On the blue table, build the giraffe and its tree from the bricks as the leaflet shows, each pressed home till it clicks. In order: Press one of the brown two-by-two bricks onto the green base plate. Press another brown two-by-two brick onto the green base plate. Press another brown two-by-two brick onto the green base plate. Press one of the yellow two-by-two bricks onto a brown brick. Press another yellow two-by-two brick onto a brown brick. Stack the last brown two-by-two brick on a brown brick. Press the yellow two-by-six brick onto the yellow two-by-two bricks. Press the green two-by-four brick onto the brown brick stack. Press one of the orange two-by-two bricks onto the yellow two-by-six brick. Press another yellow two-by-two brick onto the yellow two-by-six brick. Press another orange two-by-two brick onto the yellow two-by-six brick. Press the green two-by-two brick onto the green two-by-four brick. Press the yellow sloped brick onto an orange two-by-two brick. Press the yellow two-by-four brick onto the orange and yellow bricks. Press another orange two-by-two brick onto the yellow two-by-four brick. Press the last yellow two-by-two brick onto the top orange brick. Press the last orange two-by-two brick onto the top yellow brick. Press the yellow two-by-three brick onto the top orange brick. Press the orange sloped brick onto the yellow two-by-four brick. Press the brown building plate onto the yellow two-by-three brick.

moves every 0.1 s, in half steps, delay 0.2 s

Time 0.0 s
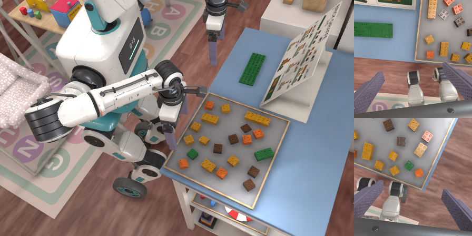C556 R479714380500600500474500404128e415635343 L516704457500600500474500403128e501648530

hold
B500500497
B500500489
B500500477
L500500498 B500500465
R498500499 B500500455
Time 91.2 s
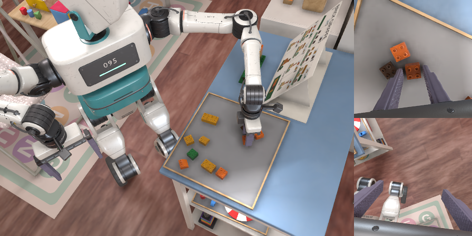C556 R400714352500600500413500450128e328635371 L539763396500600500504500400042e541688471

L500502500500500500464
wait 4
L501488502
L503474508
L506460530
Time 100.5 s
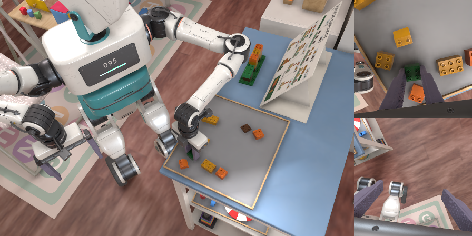C556 R400714352500600500413500450128e328635371 L487765384500600500570500428030e532690444

L518462525500498500500
L536460551500494500500
L553468576500492500500
L563482592500490500500
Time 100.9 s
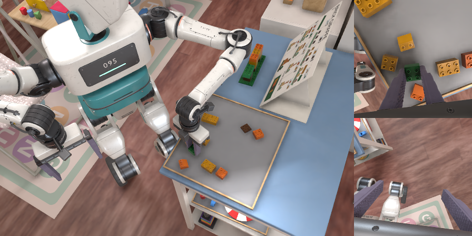C556 R400714352500600500413500450128e328635371 L489758388500600500570500429030e533688446

L568488599502490499500
L570488600502490499500
L570488600503490501500
L570488600503490501500
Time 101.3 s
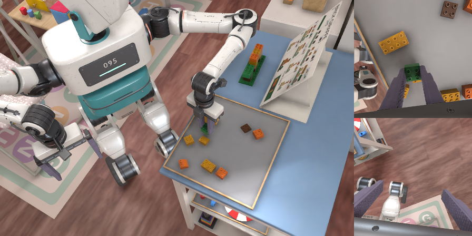C556 R400714352500600500413500450128e328635371 L503754408500600499575499434030e541686469

L570488598502488499500
L568488599502488499500
L568488601502490499500
L570486600502490499500
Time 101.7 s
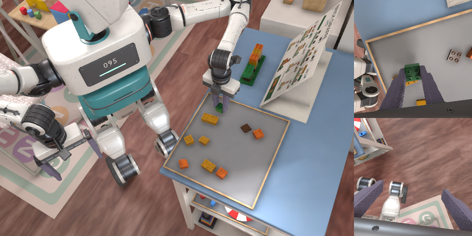C556 R400714352500600500413500450128e328635371 L518751429500600499581500441030e540685499

L570486600502490499500
Re502500499 L568488601502490499500e443506589
L568488599502488499500e443510576
L566488595502488499500e446508562
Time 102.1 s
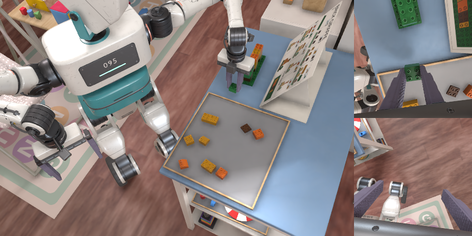C556 R400714352500600500413500450128e328635371 L534748451500600499585500447030e530684524

L561490586502490499500e455506546
L549492571502494499500
L532502546502496499500
L516510522
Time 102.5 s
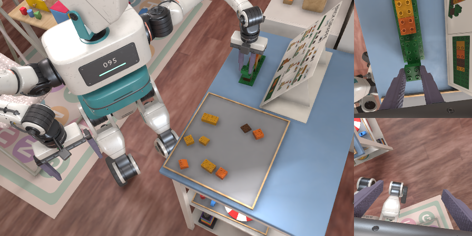C556 R400714353500600500413500450128e328635371 L547746471499600499589500454030e518686538

L507512508501498497500
L503510501
hold
hold
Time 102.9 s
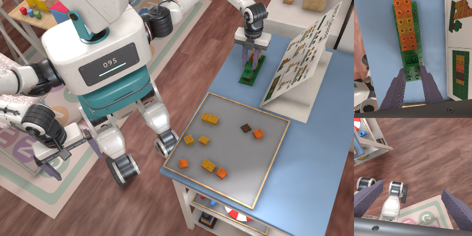C556 R400714352500600500413500450128e328635371 L551748476500600500589500455030e515686541

hold
L500504500
L500508500
L500512500
L500512500
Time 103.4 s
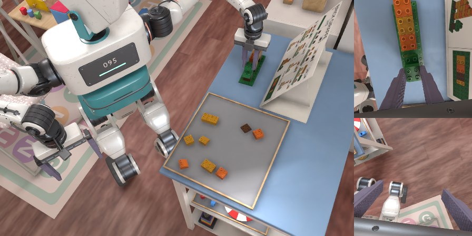C556 R400714352500600500413500450128e328635371 L551749476500600500589500455030e515686541

L498514501
L498518501
L498516501501500502500
hold
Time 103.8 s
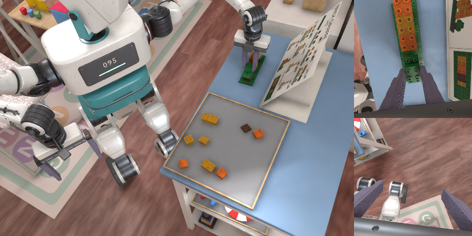C556 R400714352500600500413500450128e328635371 L551750475501600500589499455030e514686542

hold
L500506500
L500502500500500500516
L500500500
hold
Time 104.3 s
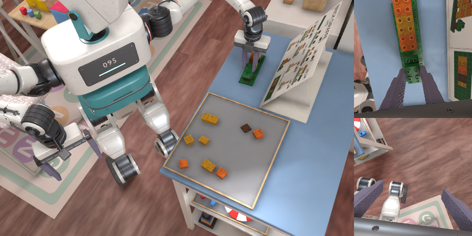C556 R400714352500600500413500450128e328635371 L551751475500600500589500455030e515686541

hold
L500498500
L499484498
L495472493
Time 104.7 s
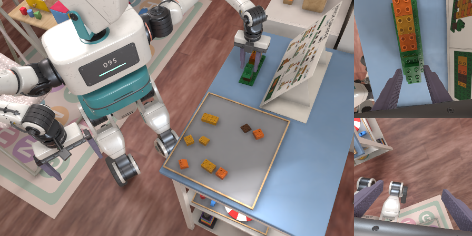C556 R400714352500600500413500450128e328635371 L551751475500600500590500455046e514686541

L481470471500502500500
L463476445500504500500
L445494420501506502500e545500454
L435512402501508502500e557500439
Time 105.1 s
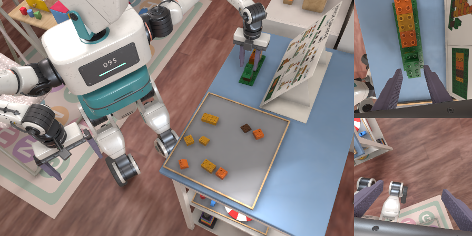C556 R400714353500600500413500450128e328635371 L549746473500600500589500455046e516686540

L430520396500508500500
L430520396498508501500
L430520396498508501500
L428520396498506501500
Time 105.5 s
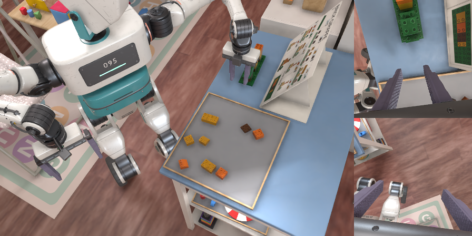C556 R400714352500600500413500450128e328635371 L535747453500600501587500450046e528685527

L428520394498506501500
L430520394498508501500e536500370
L430520394498508501500e521500365
L430518396498508501500e508500365
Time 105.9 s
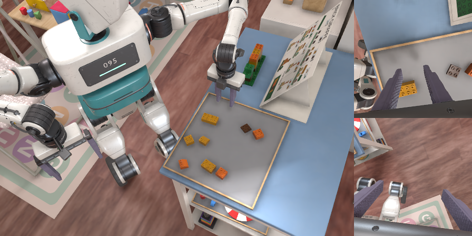C556 R400714352500600500413500450128e328635371 L520751430501600500584500446046e539685502

L435518402498506501500
L443516412498506501500
L456512437
L473506461498504501500
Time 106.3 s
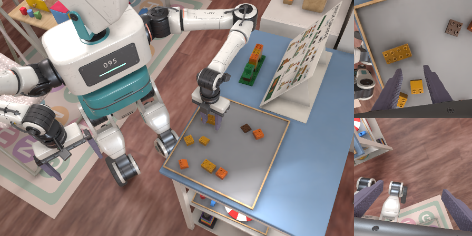C556 R400714352500600500413500450128e328635371 L505755408500600501581500441046e542685473

L489504483
L498502494
hold
hold
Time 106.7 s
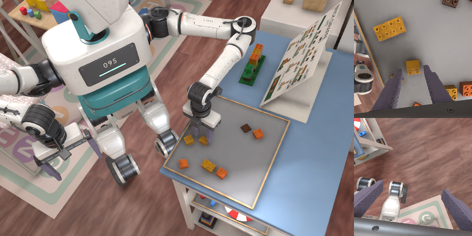C556 R400714352500600500413500450128e328635371 L498757398500600500579500439046e539687461

L500514500
L500530500
L500534500
L500528500500500500460
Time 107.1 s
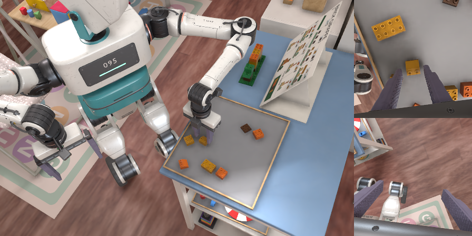C556 R400714352500600500413500450128e328635371 L498760398500600500579500439046e539687461

L500518500500500500460
L500508500500500500460
hold
hold
